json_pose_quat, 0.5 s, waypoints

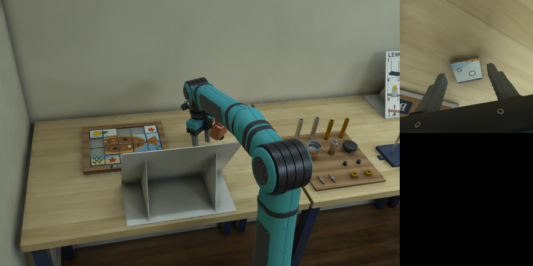R 645 169 44, -12 -14 -98, 78 -63 0, 65. Base. Camera -539 313 1010, 79 -9 -61, -6 -100 7
{"arm": {"position": [0.645, 0.169, 0.044], "rotation": [0.039, 0.898, 0.430, -0.083], "gripper": 0.065}, "base": [0.000, 0.000, 0.000]}

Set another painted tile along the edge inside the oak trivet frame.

{"arm": {"position": [0.644, 0.168, 0.017], "rotation": [0.041, 0.899, 0.428, -0.084]}}
